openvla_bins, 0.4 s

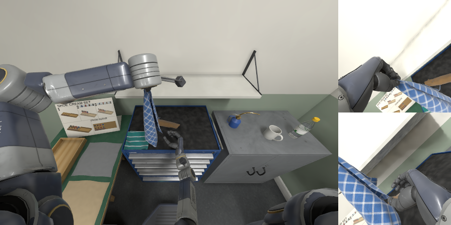R -11 139 682, -79 -42 44, 59 -69 42, 25, tips 15 27 124, 21 67 125, 4 67 125, -12 67 122, -27 69 109. L -93 -107 496, -26 42 87, -1 90 -44, 0, tips 15 -41 125, 23 -49 125, 5 -47 125, -13 -47 122, -27 -49 110. Base. Head 0 46. Camera 1698, 0 -70 -72

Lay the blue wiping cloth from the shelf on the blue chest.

122 124 131 128 128 128 66 128 128 128 128 128 128 128 128 128 128 128 128 128 128 128 128 128 128 128 128 128 1 128 128 128 128 128 128 128 128 128 128 128 128 128 128 128 128 128 128 128 128
